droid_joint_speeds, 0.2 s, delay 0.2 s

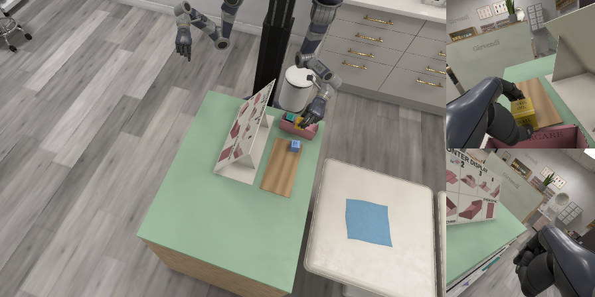R joints 93 17 -32 120 73 -99 -45, 364 -356 217, 39 16 -91, 84 35 42, 0, tips 21 44 81, 18 48 125, 6 43 74, -10 41 66, -23 39 60. L joints 6 0 25 109 46 -63 -23, 487 259 117, 39 -39 -84, -92 -12 -37, 40, tips 15 -18 124, 24 -73 126, 6 -73 125, -10 -42 56, -22 -41 51. Torso joints 647. Base. Camera 1375 147 1209, -49 -15 -86, -32 95 2

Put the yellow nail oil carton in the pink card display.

[-0.01, 0.00, 0.00, 0.00, -0.01, 0.01, 0.00, 1.00, 0.000, 0.000, 0.000, 0.000, 0.000, 0.000, 0.000, 0.000, 0.000, 0.000, 0.000, 0.000, 0.000, 0.000, 0.000, 0.09, -0.16, 0.11, 0.10, 0.25, -0.20, -0.21, 0.73, 0.000, 0.000, 0.000, 0.000, 0.000, 0.000, 0.000, 0.000, 0.000, 0.000, 0.000, 0.000, 0.000, 0.000, 0.000, 0.000, 0.000, 0.000, 0.00]
